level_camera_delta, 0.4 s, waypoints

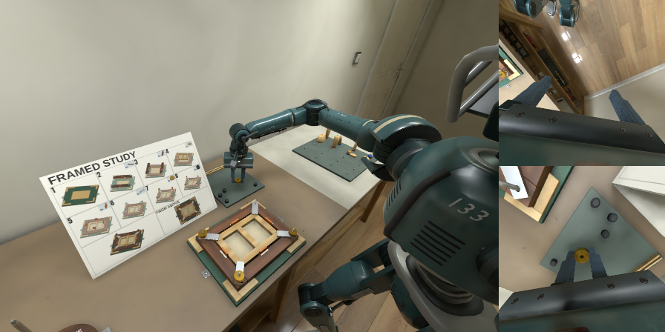R -11 568 713, 0 100 1, -100 0 -5, 26. L 134 376 10, 0 100 0, 3 0 -100, 110. Base. Camera 1432, 4 57 82, 100 -6 0

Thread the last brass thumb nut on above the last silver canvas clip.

R522444464499424499489 L500500500 B500500500
